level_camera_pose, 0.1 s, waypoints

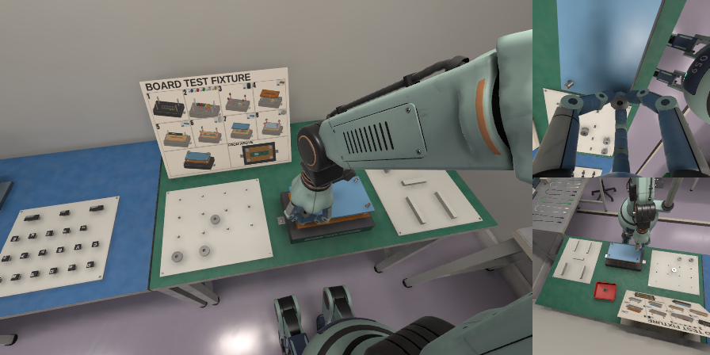R 97 519 245, 0 100 0, -9 0 -100, 20, tips 0 -20 145, 15 8 145, -15 8 145. Base. Head -10 56. Camera 643, 0 83 56, 100 0 0
R524630311500600500491500400020t500500500i500500500m500500500 B500500500 E500500

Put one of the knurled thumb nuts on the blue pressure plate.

R524631311500600500489500401005t500520490i479486485m521486486 E501498
